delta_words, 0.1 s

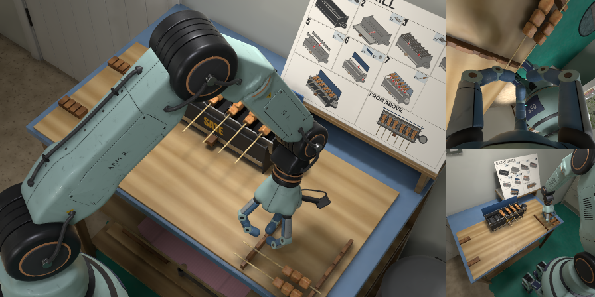R 88 1149 637, -24 90 -35, -49 -43 -76, 22, tips 0 -19 133, 16 9 133, -16 9 132. Base. Camera 1242, 0 80 60, 100 0 0

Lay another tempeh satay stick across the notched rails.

R right 6 down 31 near 13 cw 4 close 1t500500499i500500500m499500500
